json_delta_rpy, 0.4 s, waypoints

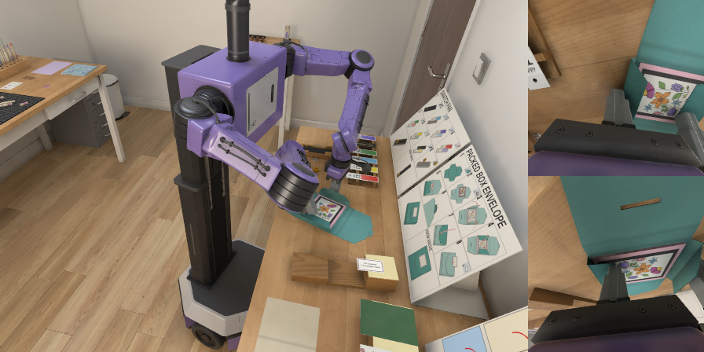R 328 -9 26, 47 -5 -88, 11 99 0, 0. L 365 122 26, 0 1 -100, -11 -99 -1, 0. Base. Camera 541 -828 813, -34 71 -62, 89 45 3

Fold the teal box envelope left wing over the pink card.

{"right": {"position": {"x": 0.3, "y": -0.7, "z": -5.6}, "rotation": {"roll": -0.1, "pitch": 0.4, "yaw": -0.2}, "grip": 0.04}, "left": {"position": {"x": 12.1, "y": -23.1, "z": 7.5}, "rotation": {"roll": -0.4, "pitch": 0.1, "yaw": -0.1}, "grip": 0.83}, "base": {"forward": 0.3, "left": 0.0, "turn_left": 0.0}}
